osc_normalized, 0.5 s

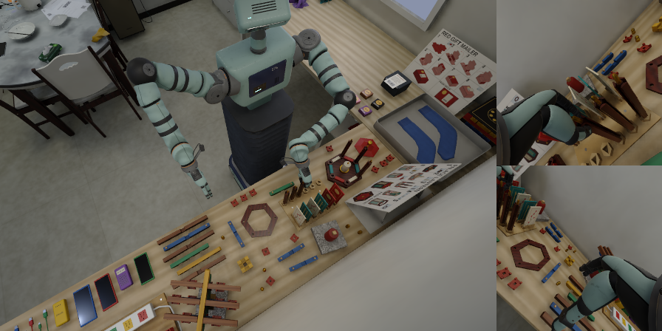R 314 -461 1079, 0 0 -100, 100 0 0, 81, tips 13 -10 103, 18 89 104, 3 90 105. L 487 -54 947, 0 0 -100, -100 1 0, 5, tips 13 -27 104, 13 -54 105, 5 -37 58. Base. Camera 765 -464 2052, -40 19 -90, 51 86 -4

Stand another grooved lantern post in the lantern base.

[0.000, 0.000, 0.000, 0.000, 0.000, 0.000, -1.00, 0.000, 0.000, 0.000, 0.000, 0.000, 0.000, 0.000, 0.000, 0.000, 0.021, 0.057, 0.229, 0.002, 0.000, -0.042, 1.00, 0.000, 0.000, 0.000, 0.000, 0.000, 0.000, 0.001, -0.001, -0.025, 0.000, 0.000, 0.000]
